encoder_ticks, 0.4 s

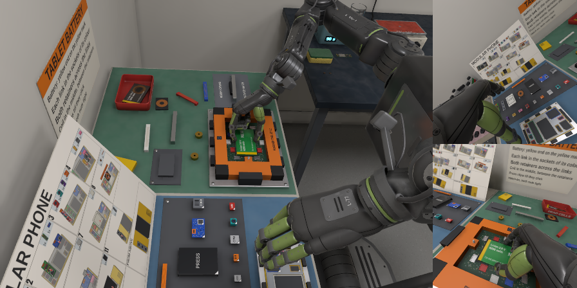R joints 97 66 -108 132 49 -46 95, 425 -140 24, 0 47 -88, 100 -2 -1, 28, tips 15 17 125, 15 77 125, 6 43 73, -10 40 65, -22 40 58. L joints 113 70 -73 118 88 -96 47, 409 296 247, 0 0 -100, -100 0 0, 96, tips 15 12 123, 21 -106 124, 4 -106 125, -13 -107 122, -28 -104 102. Torso joints 337. Base. Camera 575 534 710, -7 -68 -73, -100 3 7
3151,2795,814,3555,2605,1529,3128,28,15,17,125,15,77,125,6,43,73,-10,40,65,-22,40,58,3337,2847,1223,3394,3051,955,2587,96,15,12,123,21,-106,124,4,-106,125,-13,-107,122,-28,-104,102,337,0,0,2048

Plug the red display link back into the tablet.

3160,2796,818,3557,2618,1523,3123,28,15,17,125,15,77,125,6,44,74,-10,40,66,-22,40,58,3337,2847,1223,3394,3051,955,2587,96,15,12,123,21,-106,124,4,-106,125,-13,-107,122,-28,-104,102,337,0,0,2048
